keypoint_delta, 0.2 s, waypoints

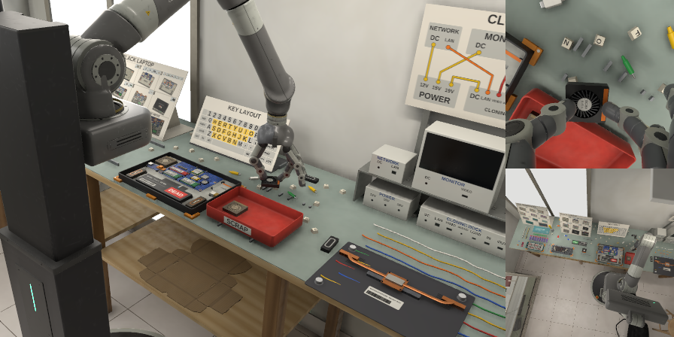R 100 669 1308, 1 100 0, 100 -1 -9, 32, tips 0 -30 176, 30 100 175, 0 26 178, -30 94 176. Base. Camera 768, 2 45 89, 100 -6 0

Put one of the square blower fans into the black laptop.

R428500525514499480480501518t500536484i500500500m500450471r500500500 B500500500
